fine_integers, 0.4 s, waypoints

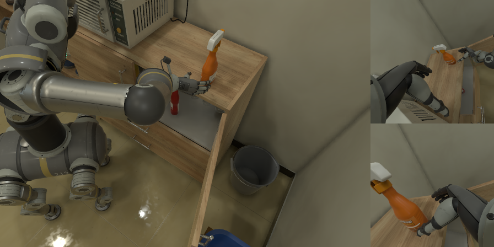R 719 -47 931, 64 66 -39, 72 -70 0, 77, tips 12 -5 104, 18 84 105, 4 84 105, -11 84 102, -23 81 89. L 494 108 1180, 0 0 -100, -100 0 0, 81, tips 13 10 103, 18 -89 104, 3 -90 105, -11 -90 102, -24 -88 86. Camera 489 -702 1581, 16 56 -81, 98 -20 6
71860,-4729,93100,-21302,-9024,-14069,7652,1240,-544,10442,1788,8359,10537,353,8377,10540,-1052,8410,10242,-2299,8095,8932,49399,10803,118049,22229,-22196,-1,8060,1262,1034,10330,1773,-8901,10426,335,-8950,10526,-1054,-9013,10209,-2358,-8788,8574

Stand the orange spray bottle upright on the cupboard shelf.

75414,-1068,92274,-21306,-9016,-14057,7581,1260,-496,10444,1783,8325,10535,380,8348,10532,-1047,8368,10235,-2339,8078,8904,49419,10818,118029,22224,-22195,-4,8060,1262,1034,10330,1773,-8901,10426,335,-8950,10526,-1054,-9013,10209,-2358,-8788,8574
